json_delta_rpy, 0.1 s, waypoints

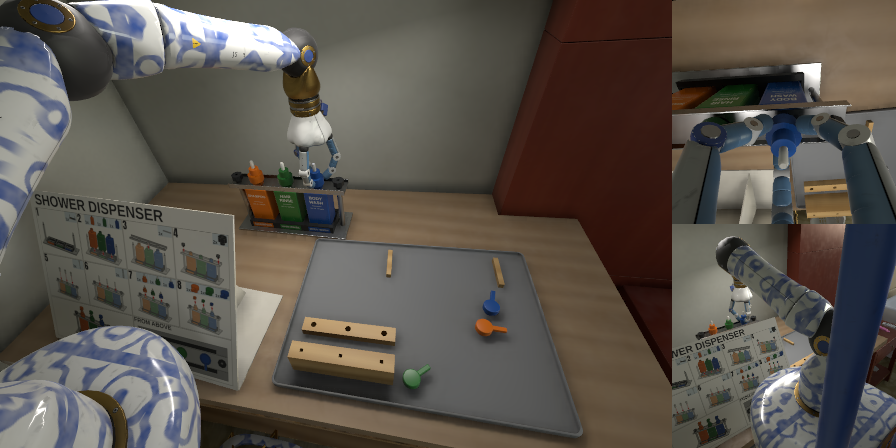R 636 -129 153, 0 0 -100, -58 -81 0, 29, tips 0 -21 146, 17 12 146, -24 10 147. Base. Camera 77 -324 538, 71 21 -68, 20 -98 -9

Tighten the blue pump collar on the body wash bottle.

{"arm": {"position": {"x": 0.5, "y": 0.7, "z": 3.6}, "rotation": {"roll": 0.0, "pitch": -0.3, "yaw": -0.9}, "grip": 0.10, "thumb": {"thumb_x": 1.0, "thumb_y": 14.6, "thumb_z": -6.8}, "index": {"index_x": -24.8, "index_y": -2.1, "index_z": -11.9}, "middle": {"middle_x": 20.4, "middle_y": -20.8, "middle_z": -13.5}}, "base": {"forward": 0.0, "left": 0.1, "turn_left": 0.0}}
